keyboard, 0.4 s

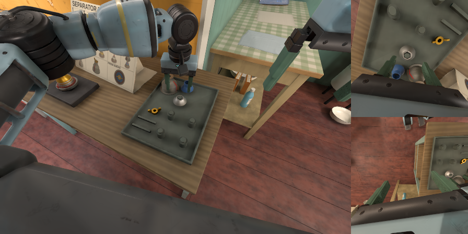R 230 159 179, 0 100 0, -98 0 22, 110. L 11 342 387, -1 100 0, -99 -1 15, 68. Base. Camera 439, 0 81 59, 100 0 0

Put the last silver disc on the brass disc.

L> d5 f25 s1
